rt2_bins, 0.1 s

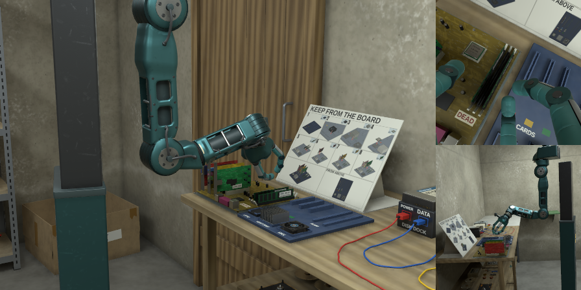R 439 199 108, 56 36 -75, 33 -92 -19, 47, tips 0 -67 153, 13 7 152, -12 7 153. Base. Camera -142 -1293 522, 26 94 -21, 96 -27 0

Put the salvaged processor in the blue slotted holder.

0 131 145 131 135 123 129 174 128 128 128 128 128 128 128 128 128 128 128 128
